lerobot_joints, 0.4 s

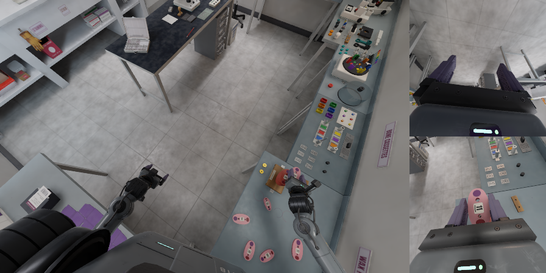R joints -17 52 -28 105 22 -36 -125, 448 -413 208, 77 -20 -60, -25 -97 0, 47. L joints -52 14 0 128 0 -50 1, 230 291 183, 44 5 -90, 19 97 15, 94. Torso joints 656. Base. Camera 213 18 983, 34 11 -93, 32 -95 0
{"right_j1.pos": -17.4, "right_j2.pos": 52.0, "right_j3.pos": -28.2, "right_j4.pos": 104.8, "right_j5.pos": 22.1, "right_j6.pos": -35.7, "right_j7.pos": -125.3, "right_grip.pos": 50, "left_j1.pos": -51.9, "left_j2.pos": 14.1, "left_j3.pos": 0.2, "left_j4.pos": 128.0, "left_j5.pos": -0.4, "left_j6.pos": -50.3, "left_j7.pos": 0.7, "left_grip.pos": 100, "t1.pos": 656.3, "forward.pos": 0.0, "left.pos": 0.0, "turn_left.pos": 0.0}

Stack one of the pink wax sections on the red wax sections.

{"right_j1.pos": -16.8, "right_j2.pos": 51.0, "right_j3.pos": -29.1, "right_j4.pos": 103.0, "right_j5.pos": 23.1, "right_j6.pos": -34.5, "right_j7.pos": -126.4, "right_grip.pos": 40, "left_j1.pos": -51.9, "left_j2.pos": 14.1, "left_j3.pos": 0.2, "left_j4.pos": 128.0, "left_j5.pos": -0.4, "left_j6.pos": -50.3, "left_j7.pos": 0.7, "left_grip.pos": 100, "t1.pos": 656.2, "forward.pos": 0.1, "left.pos": 0.0, "turn_left.pos": 0.0}
